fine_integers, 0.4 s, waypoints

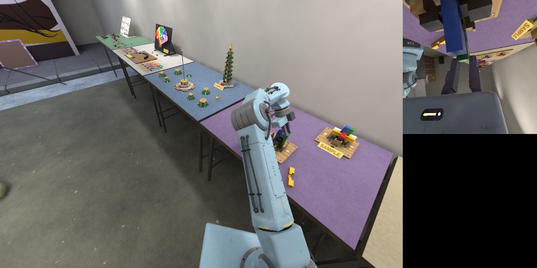R 607 -114 125, -40 -49 -78, 77 -64 0, 18. Camera 20 201 618, 69 14 -71, 20 -98 0
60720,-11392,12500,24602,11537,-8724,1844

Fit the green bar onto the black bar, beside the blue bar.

60851,-11249,11947,24604,11536,-8723,46
